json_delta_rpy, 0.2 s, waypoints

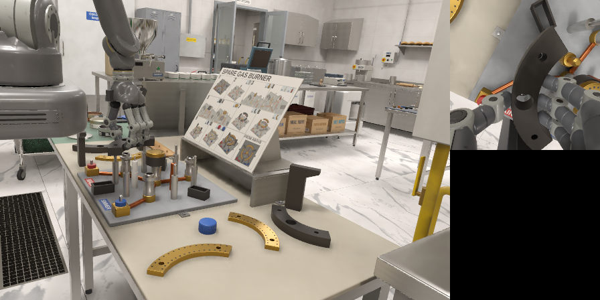R 325 296 132, 3 -6 -100, 55 -83 7, 32, tips 0 -30 175, 30 31 178, 0 26 177, -30 31 178. Base. Camera 66 -740 405, 49 83 -27, 87 -49 8

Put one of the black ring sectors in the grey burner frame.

{"arm": {"position": {"x": -0.9, "y": 0.1, "z": -3.2}, "rotation": {"roll": -0.1, "pitch": -0.1, "yaw": 0.0}, "grip": 0.11, "thumb": {"thumb_x": 0.0, "thumb_y": 29.1, "thumb_z": -11.1}, "index": {"index_x": 0.0, "index_y": -19.5, "index_z": -5.7}, "middle": {"middle_x": 0.0, "middle_y": -12.5, "middle_z": -3.7}, "ring": {"ring_x": 0.0, "ring_y": -19.5, "ring_z": -5.6}}, "base": {"forward": 0.0, "left": 0.1, "turn_left": 0.0}}
